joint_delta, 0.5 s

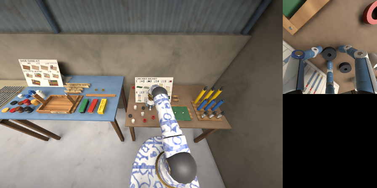R joints -10 77 -6 64 10 39 -114, 623 67 15, 0 0 -100, -42 91 0, 49, tips 0 -32 146, 29 16 146, -28 16 146. Torso joints 575. Base. Camera 18 153 918, 66 2 -75, 2 -100 0

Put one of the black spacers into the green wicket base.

R499500499500499499501485t500508500i493496500m507496500 B500500500
